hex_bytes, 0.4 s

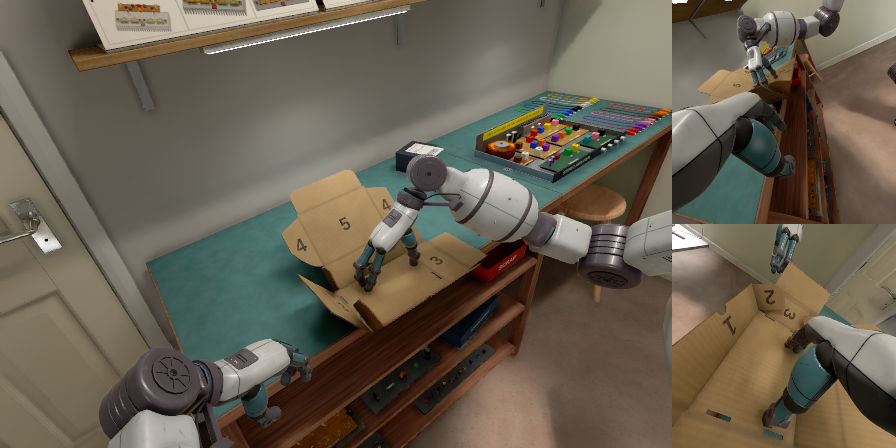R 63 611 673, -3 100 0, -87 -3 -50, 119, tips 22 -12 151, 30 130 154, 6 130 154. L -159 582 349, 9 99 11, -56 14 -82, 44, tips 23 -34 152, 30 -111 154, 4 -87 150. Base. Camera 1431, -6 56 83, 99 11 0

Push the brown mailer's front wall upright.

7FE7F77CD8008008001BB8008008008008008007FD811804A896784F56C97DE6142BA80F90480E7FF7438037FD735810800800800
